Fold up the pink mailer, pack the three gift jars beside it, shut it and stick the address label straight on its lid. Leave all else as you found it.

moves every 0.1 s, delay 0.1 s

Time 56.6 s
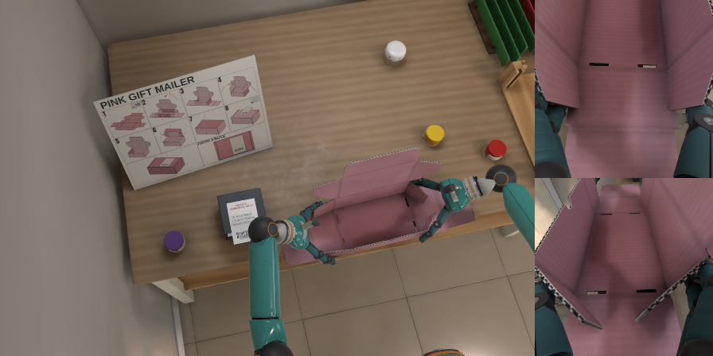C570 R595821343415550481478499598126t500415640i512585640m488578645e677793286 L537827327571569512519498402126t500576644i512421643m488432647e499788244

Rt500504501i500496502 Li500515505m500520504
Rt500505503i500493504 L500502501500500499500t500480504i500516505m500525500
Rt500499500i500492505 L499501502502501498500t500485502i500514504m500523499
Rt500500501i500497502m500498501 L499500502502501498500t500487500i500512502m500520498
Rt500510504i500493503m500491504 L500499501t500487498i500513500m500511498
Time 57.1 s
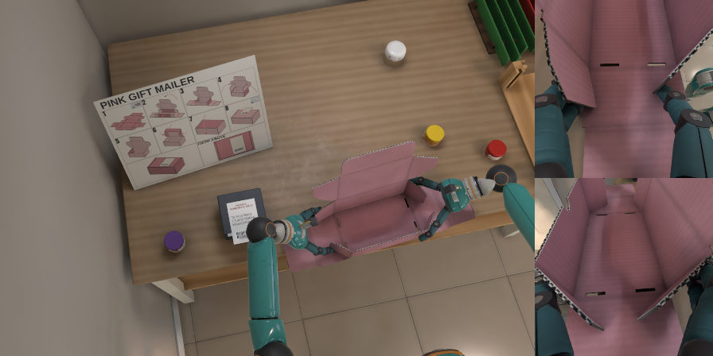C570 R595821343415550481478499598126t500416640i512583641m488579644e677793286 L536827327572568514519500402082t500548651i512445651m488455650e499788244

R500503499t500522508i500488504m500483506 L500498501t500487496i500513498m500509498
R502508498500502500500t500525508i500485505m500481505 L499498500t500485494i500515496m500512496
R502509497499503499500t500517506i500490504m500486504 Lt500485494i500516496m500515496
R501506497t500514505i500487505m500485504 L500500500t500475490i500526492m500527493
R500503498t500508504i500491505m500491503 L500500500t500477491i500525493m500526494
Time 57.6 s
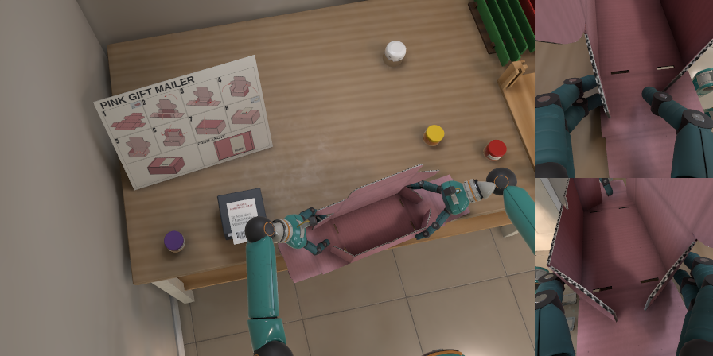C570 R596823342415550483480500598124t500429646i512574645m488567648e677794285 L536826328573567514519500402042t500528645i512465647m488471645e499787245

R499502498500501500500t500500501i500494503m500499499 Lt500483494i500519495m500520496
Rt500497500m500502498 Lt500513505i500494503m500488504
Rt500496499i500502499m500503498 Lt500519507i500489504
Rt500497499m500503499 Lt500520507i500488504
Ri500502499m500503499 L500500500t500508502i500495501
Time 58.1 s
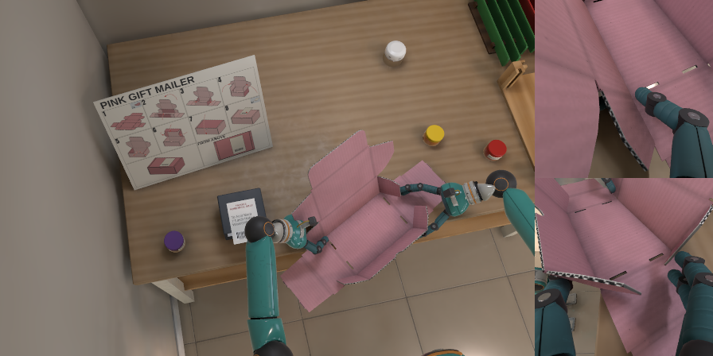C570 R596824341415550483481500598115t500432648i512567649m488562648e678795284 L536826328573567514519500402032t500525645i512475646m488478646e499787245

R499499499t500498499i500502499 L501499500t500501500i500499500
R498496497500499500500t500498499m500502499 L501498500i500501499
R498497497 L501499500500500501500t500498500i500501500
R499499497500500500500t500499499 L501499500t500499500
R500501497500501500500 L502499500500500501500
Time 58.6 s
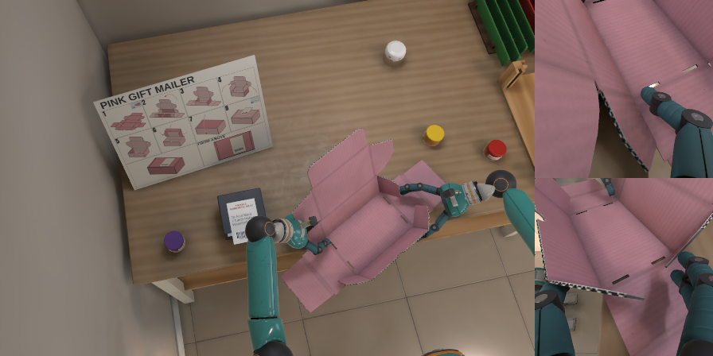C570 R595823340415550483480500598121t500429647i512570647m488565647e678795284 L536826328572568514519500402039t500529646i512472646m488473646e499787245

R500501498 L503499500
R499500499t500497499m500502500 L503500500499500501500
R498500499t500500499m500500499 L503500501
R497500499 L504499501500501502500
R497500499m500499500 L504499501
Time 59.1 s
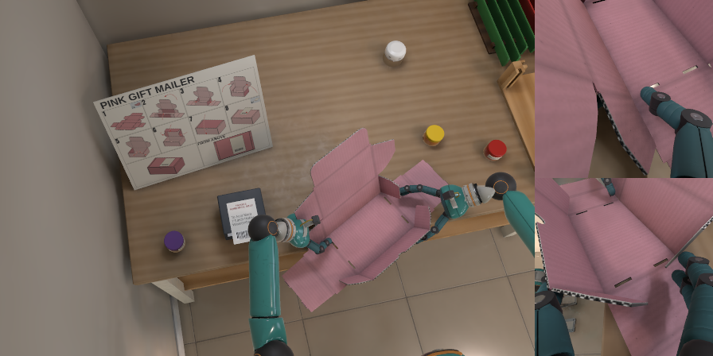C570 R595823339415550484481500598123t500428645i512570647m488566647e679796283 L537825328571569513519500402038t500528646i512473647m488473646e499787245

R497500500t500500501 L504498501500500501500
R497500500 L504498501
L505498501500500502500
L506498501
L507497501499500502500
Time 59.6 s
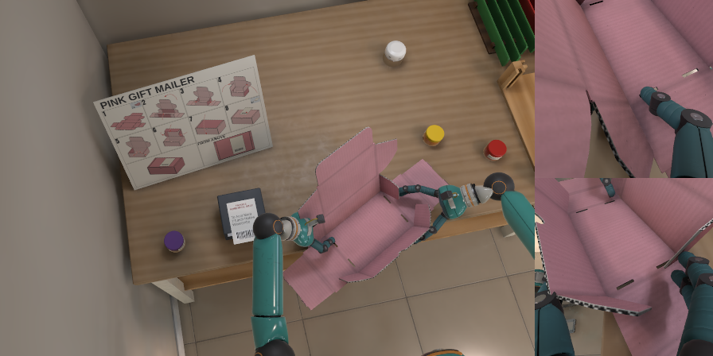C570 R594823339415550484481500598123t500428646i512570647m488565647e678796283 L539824328570570513518500402038t500528646i512473647m488473646e500787245

L508496501499500502500
L508495502i500501500
L508496502500500502500
L509496502
L510496502499500502500
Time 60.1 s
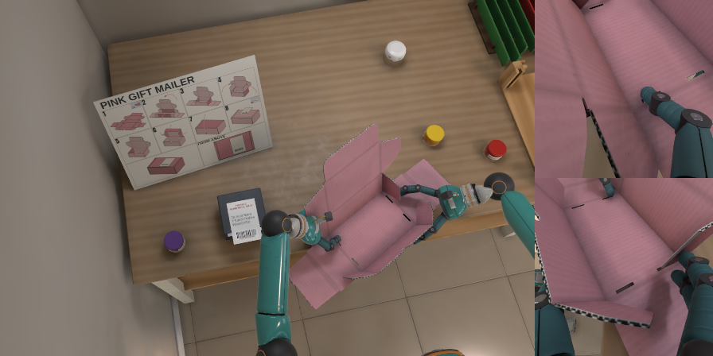C570 R594823339415550484481500598123t500428646i512570647m488565647e678796283 L543822329568572513519500402038t500528646i512473647m488473646e501787246

L511496502
L513495503
L516495503500500501500
L518494504500501502500i500501499
L519496504i500502499
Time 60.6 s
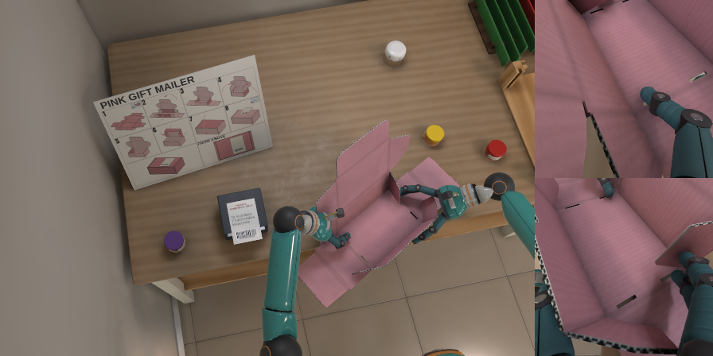C570 R594823339415550484481500598123t500428646i512570647m488565647e678796283 L550819330566574513519500402038t500528646i512472647m488473646e503786248

Ri500501500 L518497504
L518498503500500500500
L517498503
L513499502i500504500
L508500500
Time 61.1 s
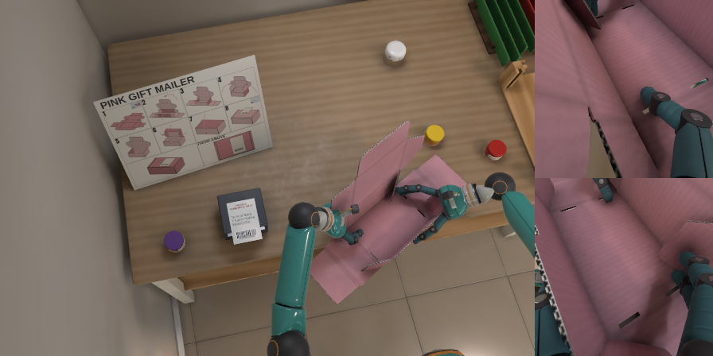C570 R594823339415550484481500598123t500428646i512571647m488565647e679796283 L558818332566574513520500402039t500528645i512470646m488473646e508786251

Li500506500
Li500507500
L504501500t500504500i500503500m500495501
L502503500t500506500i500501500m500494501
L500506499i500500499
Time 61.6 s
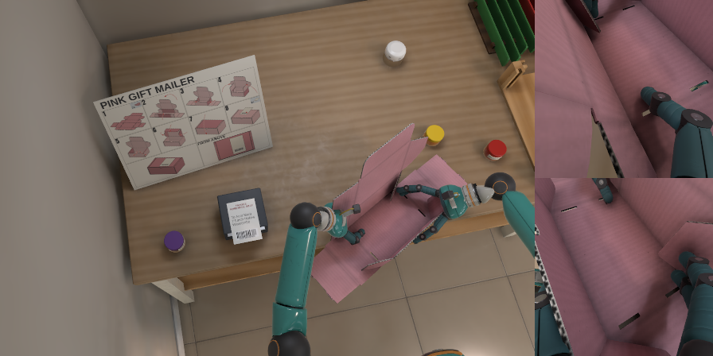C570 R594823339415550484481499598123t500428646i512571647m488565647e679796283 L558818332566574514520501402042t500530646i512469647m488471647e508786251

L498508499m500497500
L496508498i500501499
L495509497
L493509496t500503501
L492509496i500503500
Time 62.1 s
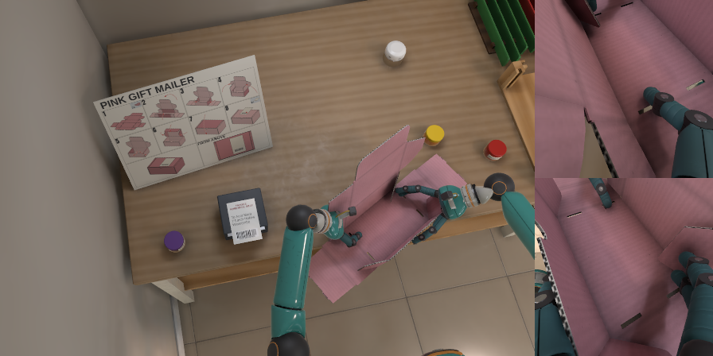C570 R594823339415550484481500598123t500428646i512571647m488565647e678796283 L557821332567573514519500402048t500532645i512466646m488467647e508787250

L491509495t500504501
L490508494t500505501i500504500
L489507492
L488506491t500506501
L488506491t500507501i500504500
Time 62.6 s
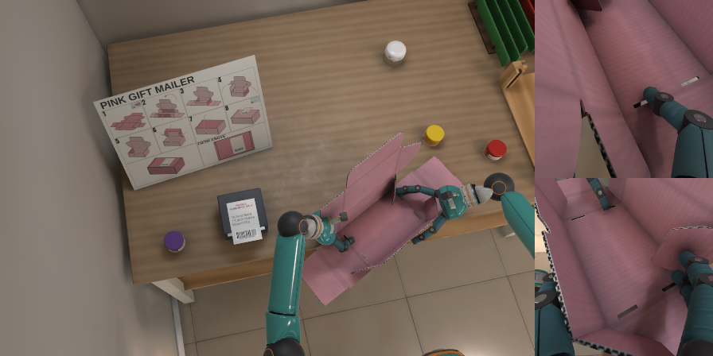C570 R594823339415550484481500598123t500428646i512570647m488565647e678796283 L552824329568572514520500402048t500532645i512466647m488467647e505789247

L486505490
L483503488t500506500i500504499
L481499486t500501500
L480497484t500499500i500501500
Rt500498499i500502499m500508499 L480497483t500498500i500503500m500502500
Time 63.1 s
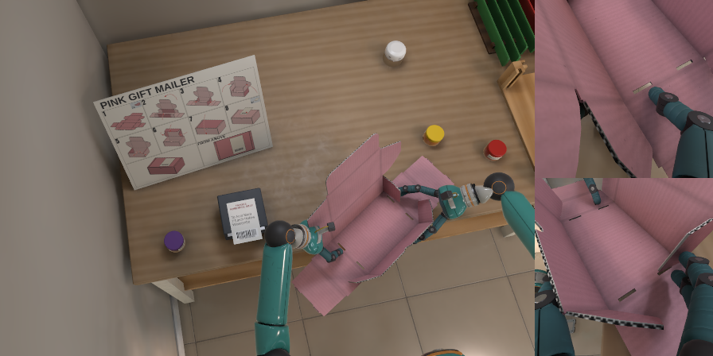C570 R594823339415550484481500598123t500428646i512571647m488565647e678796283 L543826322566574513519500402053t500538646i512469646m488467647e500792241

Rt500491496i500508497m500513497 L479497482t500494499i500505500m500505499
Rt500492497m500512497 L482497485499501501500t500490498i500508499m500508499
Rt500495498 L491498493t500493499i500505499m500505499
Ri500502499 Lt500495499i500506499m500504499
Lt500498500m500503500
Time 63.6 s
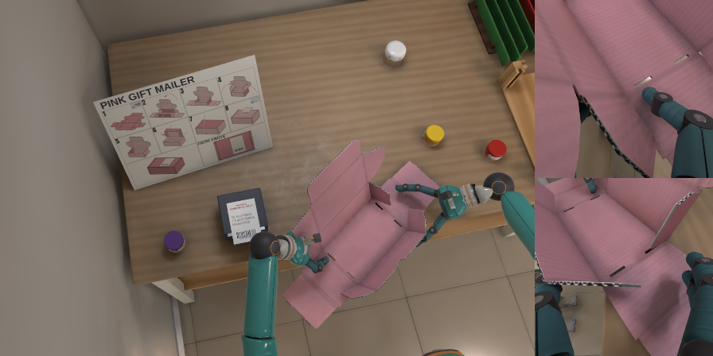C570 R593823339415550484481500598126t500420643i512578645m488578644e678796283 L534825316566574512519499402040t500530645i512473646m488473646e493793234

L498500499t500500501i500503500m500501500
L492500494501499500500
L488499490t500501500i500502500
L492499493i500503500
Li500502500
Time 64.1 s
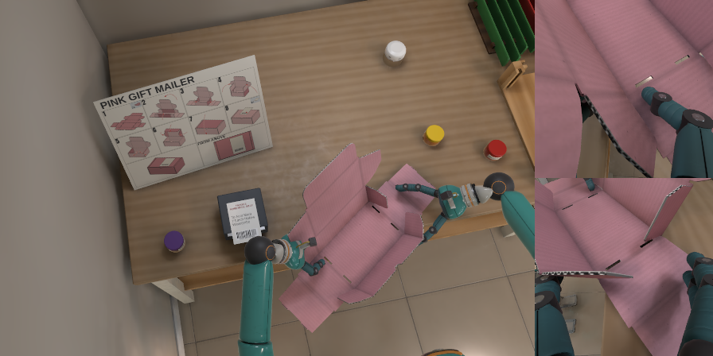C570 R593823339415550484481500598126t500420643i512578644m488578644e678796283 L531824313566574513520500402038t500530645i512474646m488475646e492794232

L500500500
Lm500500501
R501499500t500509502i500495502m500496502
R506497501t500516502i500488502m500489502
R512494502t500513502i500488502m500489502
R515493503t500496500i500489501m500489501
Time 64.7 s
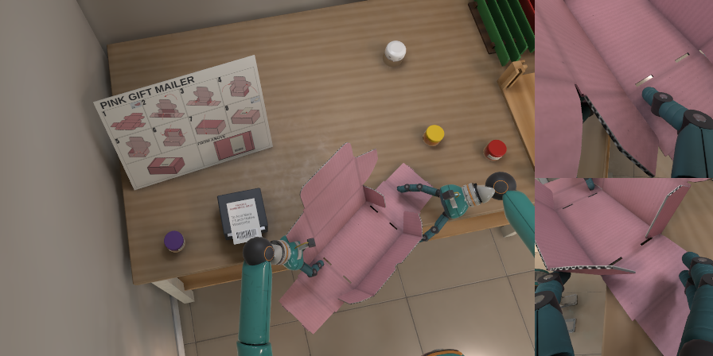C570 R595822339415550484481500598123t500431645i512571646m488572646e679796283 L531824313566574513520500402038t500530645i512474647m488475647e491794231

R514493502t500490499i500488500m500487500
R513492501501499500500i500488500m500487500
R513491500503498500500i500488500m500488500
R511489497506496500500i500488500m500487500
R509487494509495500500i500488500m500487500
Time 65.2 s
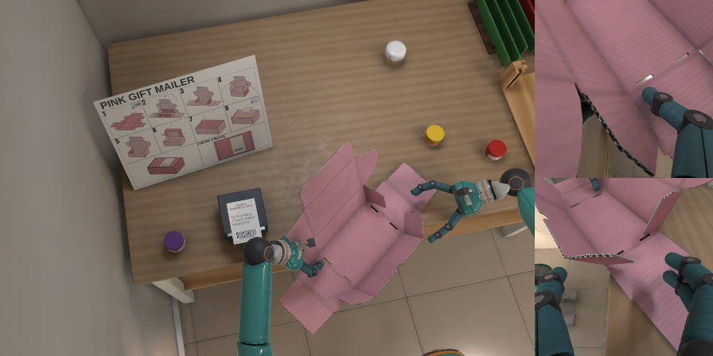C570 R603818340415551484479497598113t500423644i512553647m488554646e684793282 L531824313566574513520500402038t500530645i512475647m488475647e491794231

R507485493510494499500i500488500m500488500
R506485492511493499500i500488500m500488500
R506485492511493500500i500488500m500488500
R506486491511493500500i500488500m500488500
R505487489511493500500t500504501i500499500m500499500
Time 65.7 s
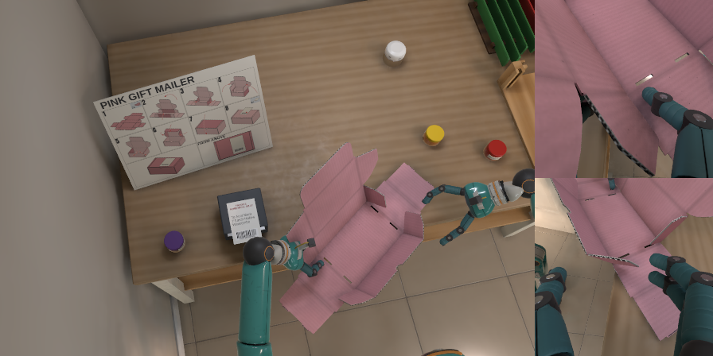C570 R606810336418555484468478592096t500423644i512536647m488535646e689791281 L531824313566574513519500402038t500530645i512475647m488475647e491794231

R503489488511493500500t500519503i500495499m500496499
R501492486511494500500t500513501i500496500m500496500
R499495485510494500500t500516500
R498499484509494500500t500517499i500496500m500496500
R496501485508495500500t500519499m500498500
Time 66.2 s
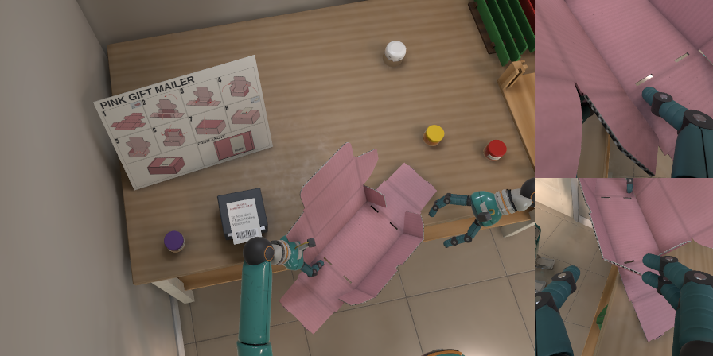C570 R607805328420559486457460581071t500441646i512529647m488529646e694790277 L531824313566574513519500402038t500530645i512475647m488475647e491794231

R496503485507495500500t500517500
R495503485507495500500t500513500i500499500
R495502485507496500500t500512500
R496502485508496499500t500512500
R496503484508495499500t500506499i500495499m500495499
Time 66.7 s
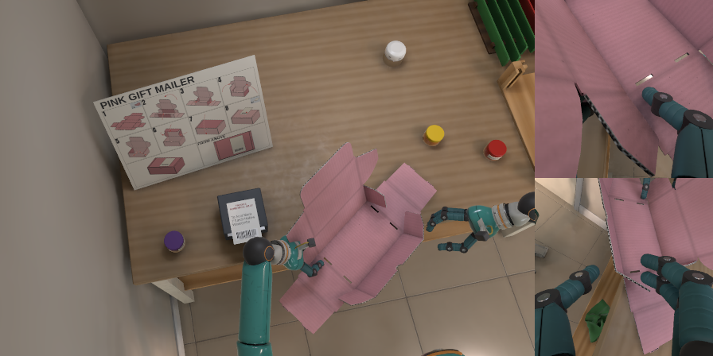C570 R605806320422561488450449570046t500464646i512527646m488528646e697791273 L531824313566574513519500402038t500530645i512475647m488475647e491794231

R496503485507495500500t500514496i500488497m500487497
R495502485507495500500t500502500i500499500m500499500
R496502486507496500500t500510498i500496499m500496499
R498501492t500497502i500507502m500507502
hold
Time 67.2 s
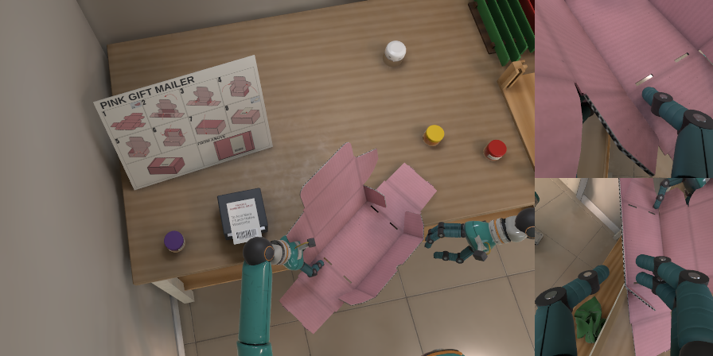C570 R602808313423563490444441559028t500476644i512521645m488522645e699793269 L531824313566574513519500402038t500530645i512475647m488475647e491794231

hold
hold
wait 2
R500499499
hold
R500499499
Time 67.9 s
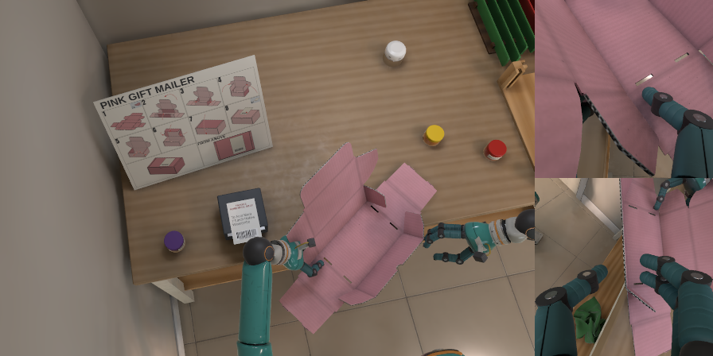C570 R602807312423563490444441559037t500472645i512527647m488526647e699793269 L531824313566574513519500402038t500530645i512475647m488475647e491794231

hold
hold
R494505499i500499500
R489509498t500501500m500499500
R487510498
R487510498
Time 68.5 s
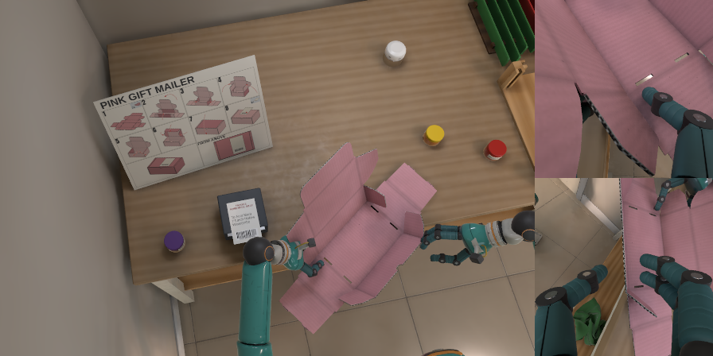C570 R600809312423563490445441559037t500472645i512526647m488526647e697794269 L531824313566574513519500402038t500530645i512475647m488475647e491794231

R486511498
R487511499
R487510499
R487510498
R487511498
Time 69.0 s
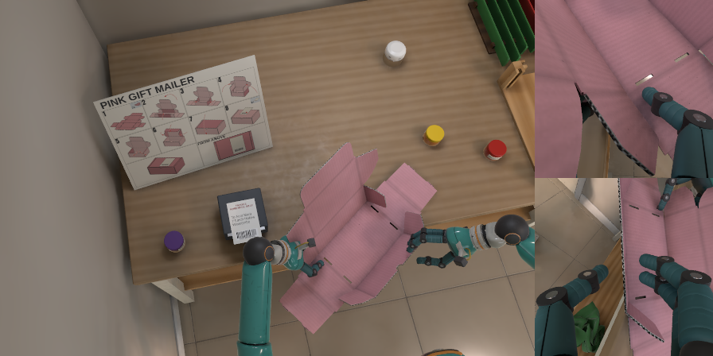C570 R593815311423563490444441559036t500473645i512526647m488526647e692798270 L531824313566574513519500402038t500530645i512475647m488475647e491794231

R488510498
R493506499
hold
hold
Rt500504500i500496500m500496500
Rt500505500i500495500m500495500
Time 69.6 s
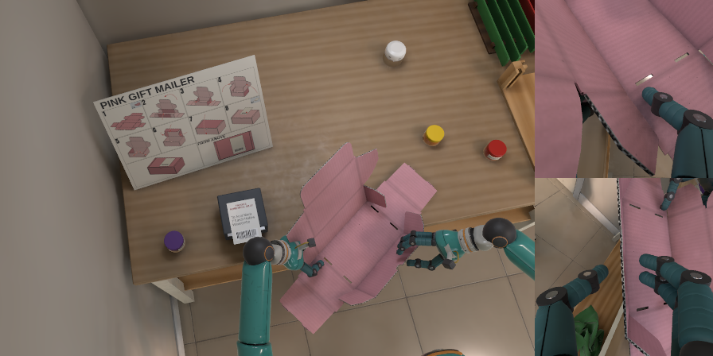C570 R588819310423563490444441559035t500473645i512526647m488526647e689800270 L531824313566574513519500402038t500530645i512475647m488475647e491794231

Ri500495500m500495500
Rt500505500i500495500m500495500
Rt500505500i500495500m500495500
Rt500505500i500495500m500495500
Rt500505500i500495500m500495500
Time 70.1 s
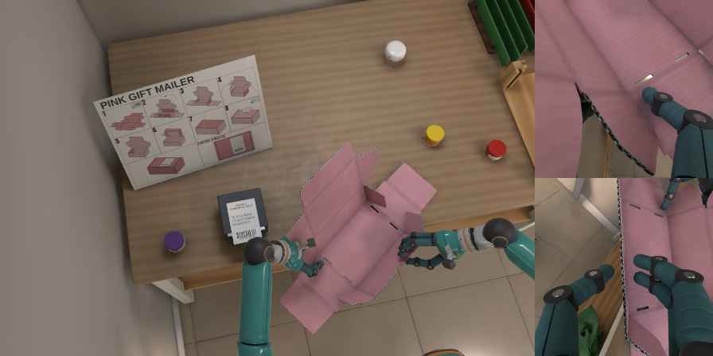C570 R588819310423563490444441559020t500481645i512518647m488518647e689800270 L531824313566574513519500402038t500530645i512475647m488475647e491794231

Rt500505500i500495500m500495500
Rt500505500i500495500m500495500
Rt500505500i500495500m500495500
Rt500505500i500495500m500495500
Rt500505500i500495500m500495500
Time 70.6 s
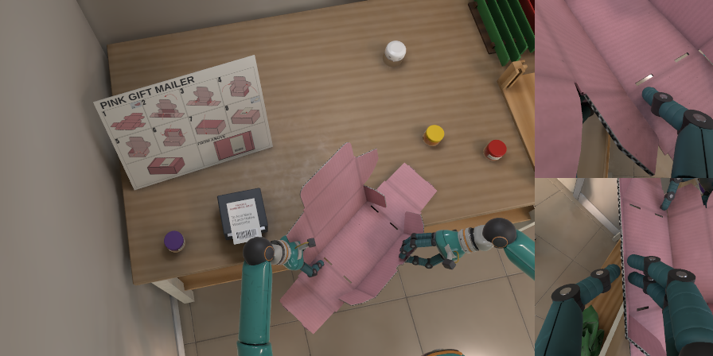C570 R588819310423563490444441559006t500488645i512511647m488511647e689800270 L531824313566574513519500402038t500530645i512475647m488475647e491794231

Rt500505500i500495500m500495500
Rt500501500i500495500m500495500
Rt500508496i500494497m500494497
Rt500517490i500488493m500487493
Rt500524485i500484490m500483490
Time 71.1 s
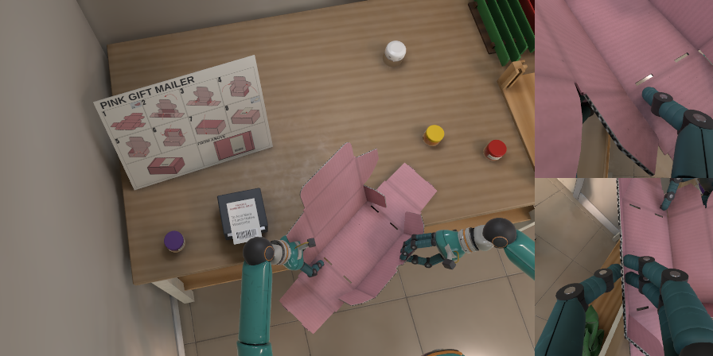C570 R588819310423563490444441559000t500491645i512507647m488507647e689800270 L531824313566574513519500402038t500530645i512475647m488475647e491794231

Rt500522487 Lt500503501i500492500m500493500
Ri500483492
Rm500483491
Lt500503500m500496500
L500500499500499500500t500505500i500497500m500496500
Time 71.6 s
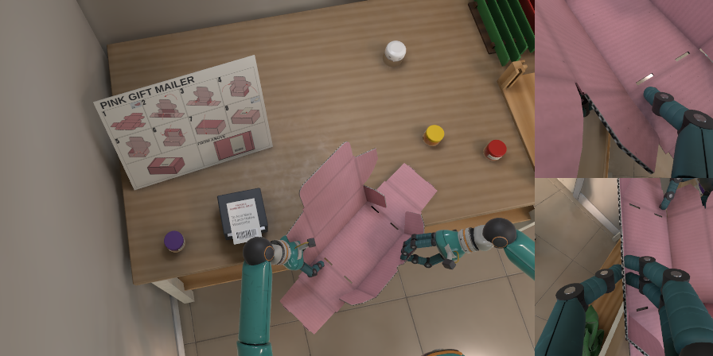C570 R588819310423563490444441559000t500492644i512506646m488507646e689800270 L531824313566574513519500402047t500532646i512468647m488468647e491794231

L497500497501499499500t500514500i500489500m500489500
L493500494501500497500t500520500i500481500m500481500
L491500493501500496500t500520500i500479500m500479500
L491501492501500496500
L490500491
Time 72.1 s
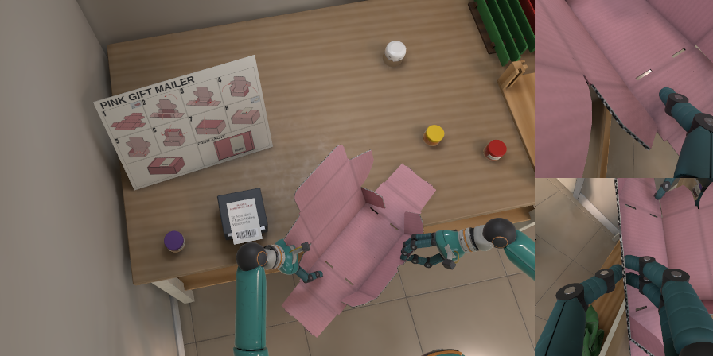C570 R588819310423563490444441559000t500493644i512506646m488507646e689800270 L528824311569571515520501402088t500553646i512449647m488449647e490795228

L489500490500500498500
L488501489500500498500
L487501488500500498500
L487500487
L487498486500501499500
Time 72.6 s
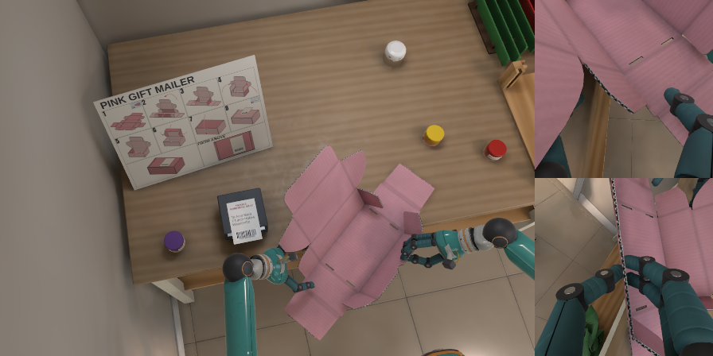C570 R588819310423563490444441559000t500493644i512506646m488507646e689800270 L521824305572568515520500402096t500557646i512444647m488444647e487796223

L486494484
L485490481500500501500
L488484479500500503500
L493478479499500503500
L502471480499500503500
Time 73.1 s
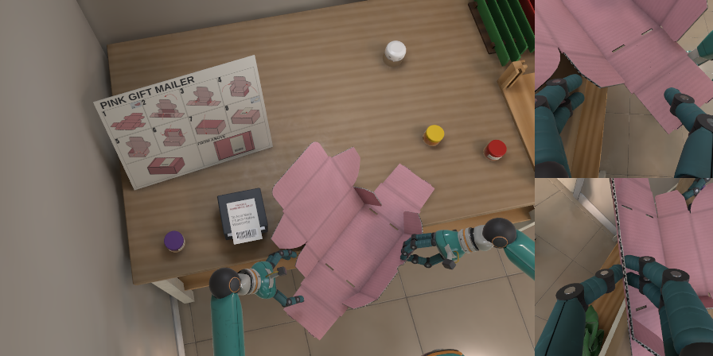C570 R588819310423563490444441559000t500493644i512506646m488507646e689800270 L514819295570569515520501402096t500557646i512444647m488444647e482795214

L509466480499500504500
L513464481499500504500e488489493
L513466482499501503500e483483494
L508479489499501501500e487486496
hold
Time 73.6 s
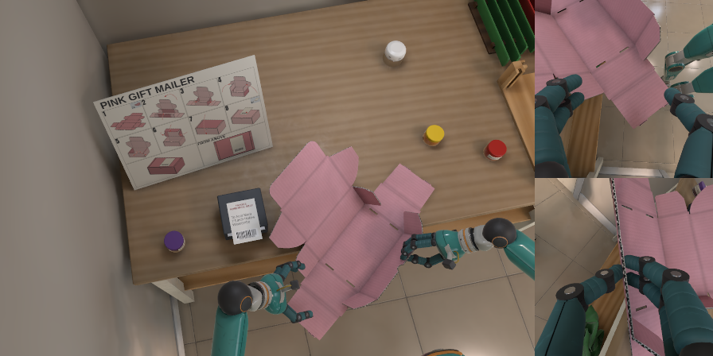C570 R588819310423563490444441559000t500493644i512506646m488507646e689800270 L519801285565574514520501402096t500557646i512444647m488444647e474790209

L500499500
hold
hold
R501499500499502501500
R502498501499504501500
R502499501499505501500
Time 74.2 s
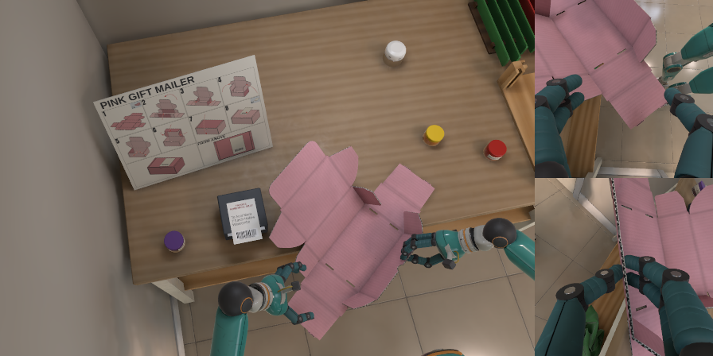C570 R588819310423563491445441560000t500493644i512506646m488507646e689800270 L519801284566574514520501402096t500557646i512444647m488444647e473788208

R502499501499505501500
R502499501499506501500
R502499501500507500500
R502499500500507500500
R501499500500507501500 L502499502500498500500
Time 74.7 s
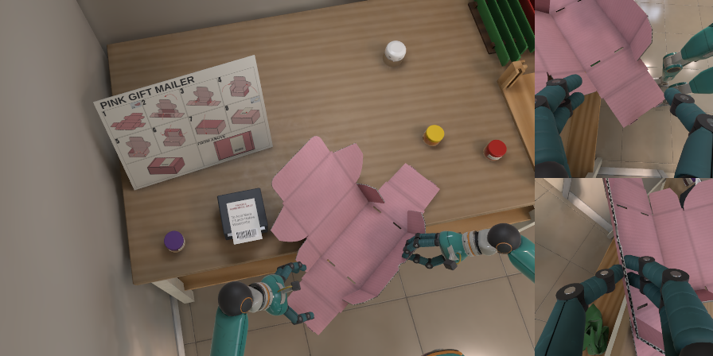C570 R589818311421562498453441566000t500493644i512506646m488508646e691801266 L519801284566574514520500402096t500557646i512444647m488444647e473789208

R501500501499508501500 L510497512499490501500
R502500501499508500500t500520489m500481491 L520495523499482502500
R502501501500508500500 L524494528499479502500
R501500501500509500500 L525494528498478502500
R500500501500509500500 L524494528498477502500
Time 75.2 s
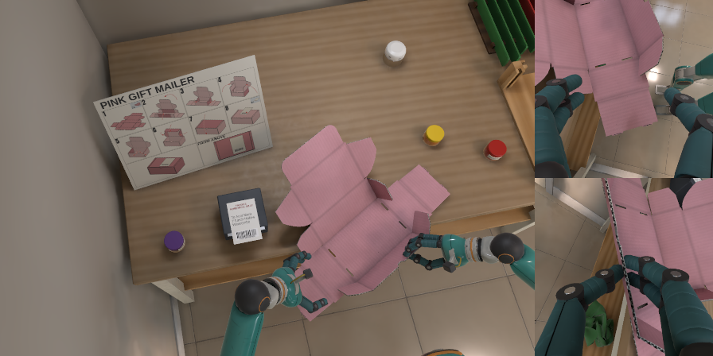C570 R590818312422561510464441573000t500493644i512506646m488508647e692803261 L527799295558576528545499411096t500557646i512444647m488444647e477790215

R500500501500509500500i500484492m500480489 L525494528499477502500
R500500502500509500500 L525495527499477502500
R500500502500509500500 L525495528499477502500
R500500502500508500500 L524497528498477502500
R500500502500508500500i500485492m500478488 L524499529498478502500
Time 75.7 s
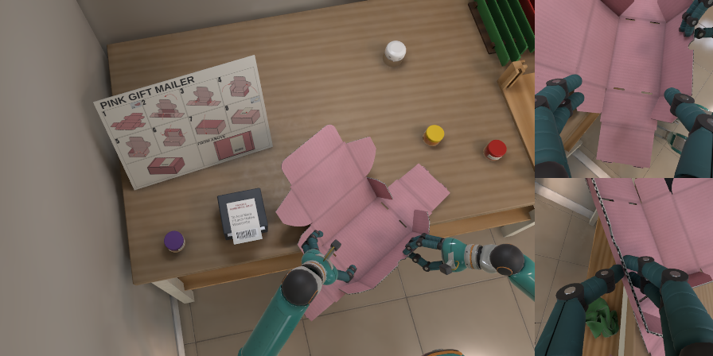C570 R590818312424561522475442577000t500493644i512505646m488509647e691806257 L539796309540579545575499434096t500557646i512444647m488444647e484790227

R500501502500508500500 L525501529499478502500
R499501502501508499500 L525503529499477502500
R498500501501508499500 L525504528498477502500
R498500500500507500500 L525504529498477502500
R497501498500506499500 L525505530498477502500
